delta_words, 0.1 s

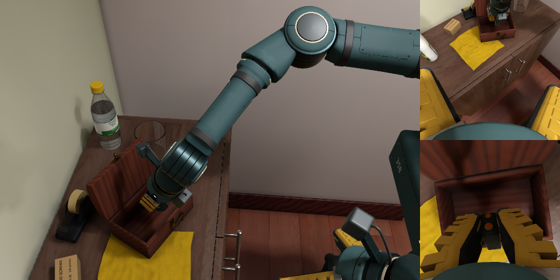R -126 734 534, -39 88 26, 55 0 83, 13. L 135 508 259, -60 60 53, 74 15 65, 87. Camera 1628, 0 72 70, 100 0 0

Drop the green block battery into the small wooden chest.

R left 1 down 18 away 1 close 6 L open 1
